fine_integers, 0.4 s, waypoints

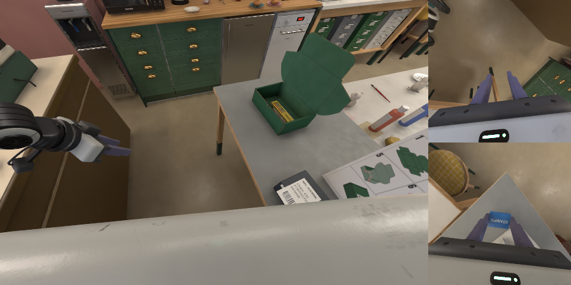R -37 -780 61, 0 -1 -100, -78 63 0, 58. L 417 289 130, 38 -10 -92, 61 77 17, 44. Base. Head -5 57. Camera 139 -6 548, 54 -5 -84, -9 -100 0
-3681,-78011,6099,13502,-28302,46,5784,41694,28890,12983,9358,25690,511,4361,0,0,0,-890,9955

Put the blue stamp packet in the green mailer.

9756,-74676,8828,10200,-29683,60,4844,41705,28888,12967,9363,25692,499,4361,1,0,-1,-894,9950
